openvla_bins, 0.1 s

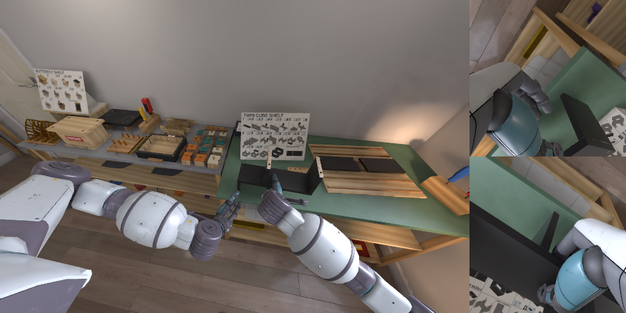R 184 109 742, 18 -65 74, -2 75 66, 9, tips 21 44 152, 29 73 155, 5 74 154. L 5 189 693, 50 -60 62, 0 -71 -70, 51, tips 21 -22 153, 30 -93 155, 6 -93 155. Base. Camera 755, 0 -71 -71

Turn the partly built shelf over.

127 130 130 123 125 128 0 128 128 128 128 128 128 128 128 128 128 128 128 128 128 128 108 128 128 128 128 128 128 128 128 128 128 128 128
